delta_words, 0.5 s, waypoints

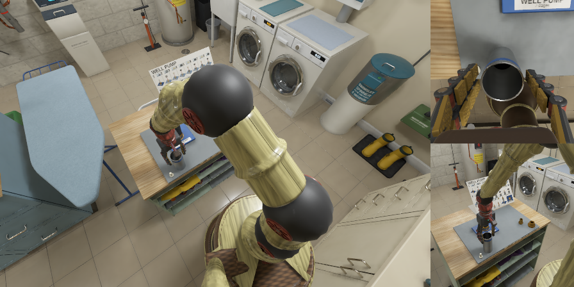R -195 793 379, 0 100 1, 82 0 58, 73. Camera 1732, 0 87 50, 100 0 0

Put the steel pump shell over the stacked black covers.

R right 0 close 25
